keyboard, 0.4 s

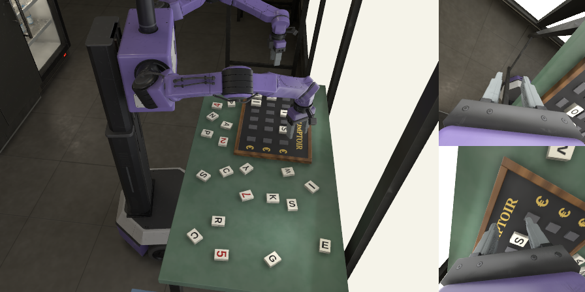R 309 1013 1063, 0 100 1, -90 0 -45, 58. L 276 1013 1565, 0 100 0, 24 0 -97, 41. Base. Camera 1896, 0 72 70, 100 -1 0

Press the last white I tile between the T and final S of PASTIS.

R> d12 s95 e32
